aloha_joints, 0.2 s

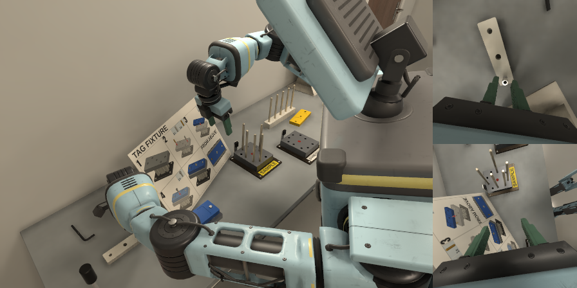R joints 124 33 -104 102 -72 101 3, 423 -195 274, -13 -25 -96, -89 46 0, 68. L joints 91 7 -95 45 86 -78 71, 602 107 44, 0 1 -100, 54 -84 -1, 27. Torso joints 497. Base. Camera 174 525 787, 27 -74 -61, -95 -33 -3
[1.591, 0.131, -1.662, 0.781, 1.506, -1.359, 1.236, 0.24, 2.167, 0.582, -1.810, 1.779, -1.253, 1.769, 0.049, 0.62, 0.497, 0.000, 0.000, 0.000]

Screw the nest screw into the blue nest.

[1.591, 0.129, -1.662, 0.778, 1.505, -1.357, 1.234, 0.24, 2.167, 0.582, -1.810, 1.779, -1.253, 1.769, 0.048, 0.62, 0.497, 0.000, 0.000, 0.000]
